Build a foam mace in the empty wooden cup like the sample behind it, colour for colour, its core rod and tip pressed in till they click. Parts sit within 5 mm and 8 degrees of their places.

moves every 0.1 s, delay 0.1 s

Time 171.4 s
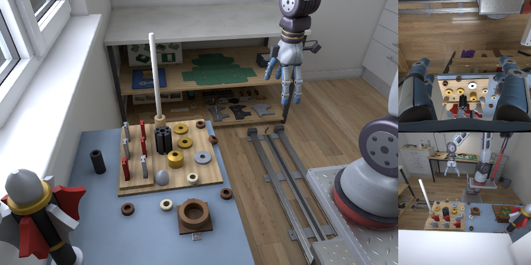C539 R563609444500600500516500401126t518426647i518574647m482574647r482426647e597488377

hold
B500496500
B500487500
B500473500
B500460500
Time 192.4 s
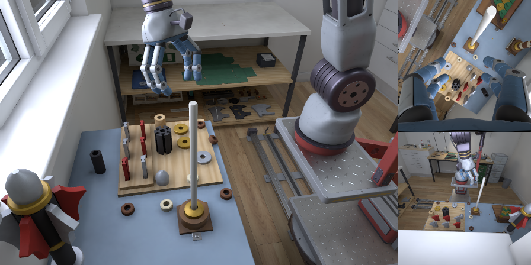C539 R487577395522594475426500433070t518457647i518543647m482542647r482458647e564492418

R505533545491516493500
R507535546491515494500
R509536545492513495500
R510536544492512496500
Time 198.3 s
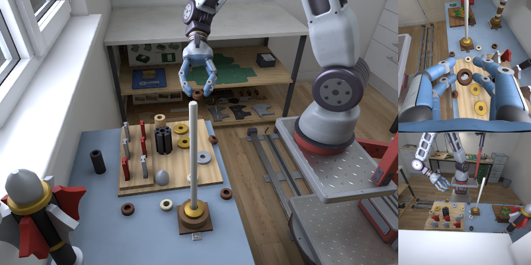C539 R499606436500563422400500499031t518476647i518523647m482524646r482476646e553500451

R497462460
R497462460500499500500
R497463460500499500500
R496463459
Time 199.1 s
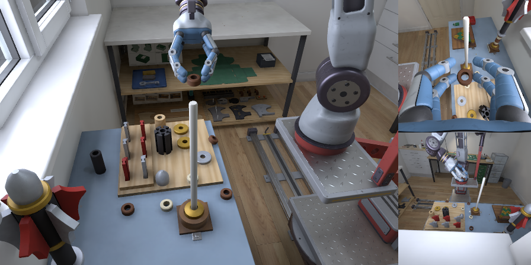C539 R496577403504564423400500495031t518476647i518523647m482524646r482477647e573490429

R498471455
R498478456499499500500
R499485461
R500493472
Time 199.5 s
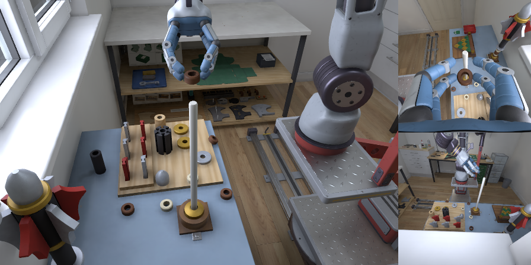C539 R495564382505564423400500494031t518476647i518523647m482524646r482477647e579488424

R501498483r500501500
R501500492
R500500497m500499500
hold
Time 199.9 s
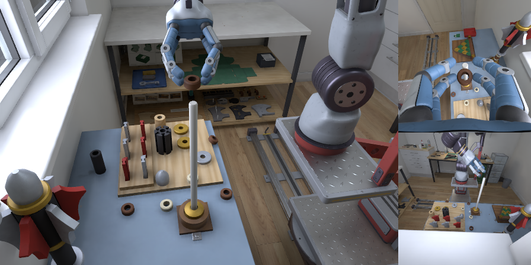C539 R496563376505564423400500494031t518476647i518523647m482523646r482476647e580488422

hold
hold
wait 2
R501500492
R502500483
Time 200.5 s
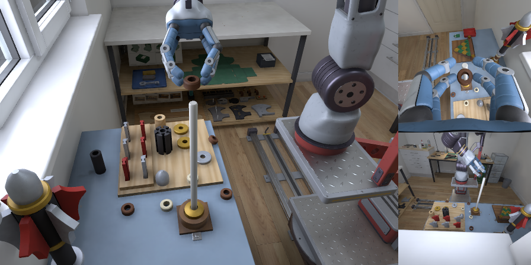C539 R496563375505564423400500494031t518476647i518523647m482524647r482476647e580488422

R502502479m500498500
R501504481
R501506487
R501507493
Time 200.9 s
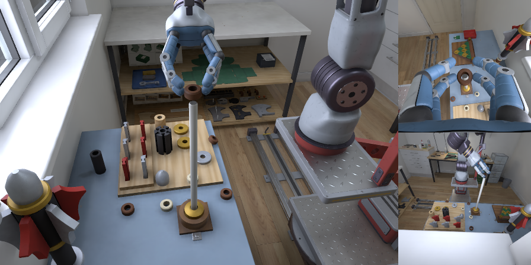C539 R496564367505564423400500494031t518476647i518523647m482523647r482476647e580488421

R500508497
R500509499r500501499
R500511500
R500516501
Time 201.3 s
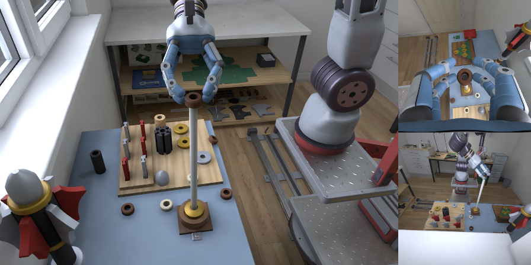C539 R496567366505563423400500494031t518476647i518523647m482523647r482476646e579488421

R500528501499500500500
R500541501498500500500
R500550500m500499499
R501554500499500500500
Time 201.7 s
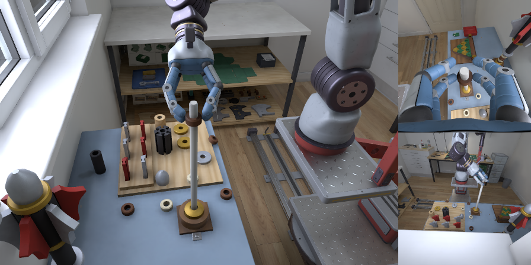C539 R496581366505562422400500494031t518476647i518523647m482523647r482476646e573489421

R501557500r500502500
R500557501
R500557500
R500556500m500499500
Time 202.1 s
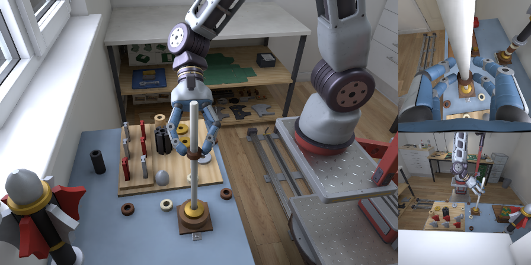C539 R496602366505561421400500493031t518476647i518523647m482523646r482477646e557494420

R500557500r500501500
R500556501
R501556500
R501554500
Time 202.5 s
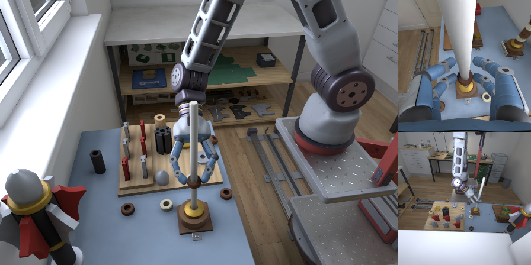C539 R496629366505561421400500493031t518476647i518523647m482524646r482477646e538504418

R500546500
R500535501
R500522500
R500513500
